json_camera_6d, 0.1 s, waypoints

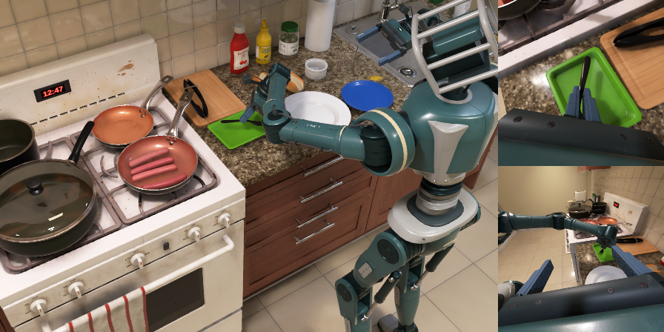R 392 -370 1844, -87 49 -7, -45 -73 52, 110. L -17 -167 2028, -57 68 46, 5 -53 85, 8. Camera 2272, 2 -72 -69
{"right": {"position": [0.392, -0.370, 1.844], "rotation": [-0.196, -0.482, -0.854, -0.450, -0.729, 0.515], "gripper": 0.110}, "left": {"position": [-0.017, -0.167, 2.028], "rotation": [-0.818, -0.507, -0.270, 0.047, -0.528, 0.848], "gripper": 0.008}}

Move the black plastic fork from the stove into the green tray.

{"right": {"position": [0.391, -0.370, 1.844], "rotation": [-0.196, -0.482, -0.854, -0.450, -0.729, 0.515], "gripper": 0.110}, "left": {"position": [-0.008, -0.169, 2.033], "rotation": [-0.829, -0.469, -0.306, -0.014, -0.529, 0.849], "gripper": 0.000}}
